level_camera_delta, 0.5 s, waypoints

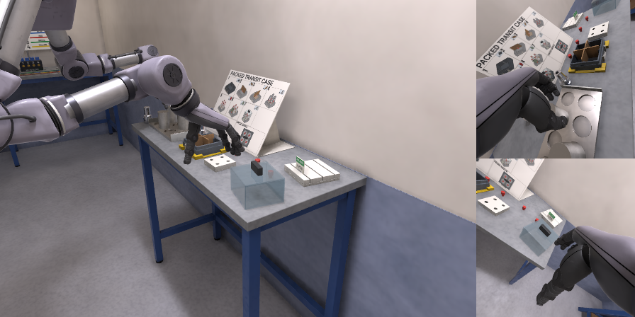R -71 305 739, 0 100 0, 83 0 55, 96, tips 15 -12 123, 26 105 124, 5 106 125, -16 106 122, -40 102 103. L -295 370 1455, 0 100 0, -97 0 22, 43, tips 15 -18 124, 23 -77 125, 5 -76 125, -11 -40 66, -27 -37 59. Base. Camera 501, -1 40 92, 100 1 0

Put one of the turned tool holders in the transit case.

R500500500500500500500 L378499632501434500500t500500500i500501500m500500500r500500500l500500500 B500500500
